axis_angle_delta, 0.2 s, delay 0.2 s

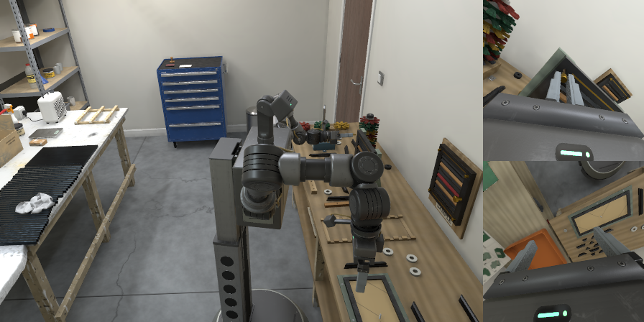R 379 -537 1279, 0 0 -100, 0 100 0, 110. L 416 698 1069, 97 23 0, 20 -84 50, 12. Base. Camera 266 -1260 2001, -21 84 -49, 98 22 -5

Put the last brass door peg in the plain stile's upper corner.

right position: 0.0 0.0 0.0
left position: 0.5 0.1 0.0; rotation: 0.64 -0.77 -0.04 0.4; gripper: 0.0
base: 0.0 0.0 0.0
